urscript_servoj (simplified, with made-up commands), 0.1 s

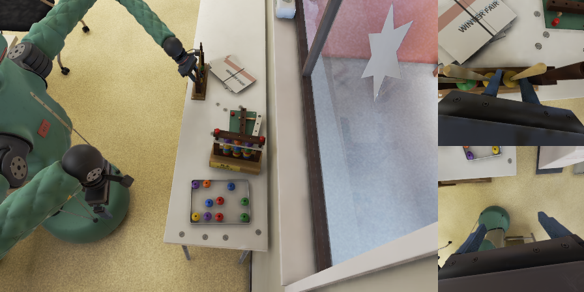R joints 7 118 20 128 128 -92 42, 470 -402 385, 0 0 -100, 0 -100 0, 110. L joints 108 65 -118 119 68 -47 41, 764 306 63, 53 -23 -82, -39 -92 0, 38. Torso joints 461. Base. Camera 731 -736 1221, 7 49 -87, 99 -10 3
right: servoj([0.1155, 2.0540, 0.3494, 2.2369, 2.2331, -1.6038, 0.7369])
right: rq_move(0)
left: servoj([1.8880, 1.1267, -2.0609, 2.0808, 1.1853, -0.8151, 0.7151])
left: rq_move(166)
set_torso([0.461])
set_base([0.000, 0.000, 0.0000])

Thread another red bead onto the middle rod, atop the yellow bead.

left: servoj([1.8887, 1.1266, -2.0602, 2.0813, 1.1861, -0.8160, 0.7150])
left: rq_move(144)
set_base([0.000, 0.000, 0.0002])
